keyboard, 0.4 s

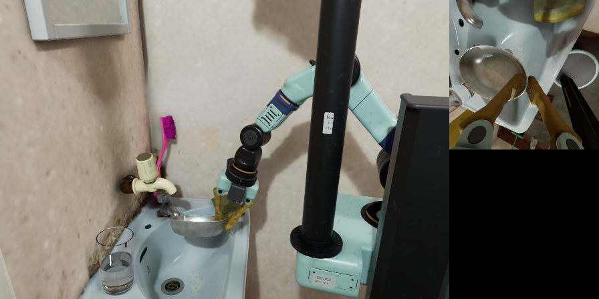R -7 434 653, -31 95 3, 95 31 -11, 5. Camera 1351, 0 36 93, 100 1 0

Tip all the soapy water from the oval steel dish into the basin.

> a4 f3 s11 k3 x5
